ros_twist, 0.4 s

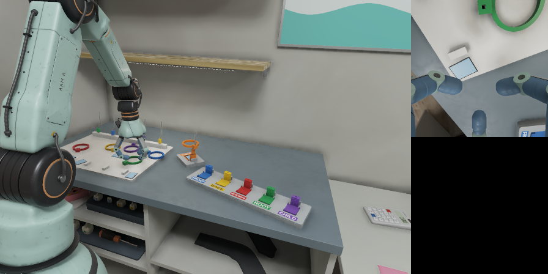R 370 26 73, 1 -8 -100, 60 -80 7, 43, tips 0 -30 133, 25 15 132, -25 14 132. Base. Camera -365 -470 487, 89 28 -35, 31 -95 4

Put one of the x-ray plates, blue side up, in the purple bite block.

twist: {linear: {x: -0.009, y: 0.233, z: -0.008}, angular: {x: 0.05, y: 0.02, z: 0.43}}
gripper: {position: 0.045}
thumb: {thumb_x: 0.000, thumb_y: 0.000, thumb_z: 0.000}
index: {index_x: 0.000, index_y: 0.000, index_z: 0.000}
middle: {middle_x: 0.000, middle_y: 0.000, middle_z: 0.000}
cmd_vel: {linear: {x: 0.000, y: 0.000}, angular: {z: 0.000}}
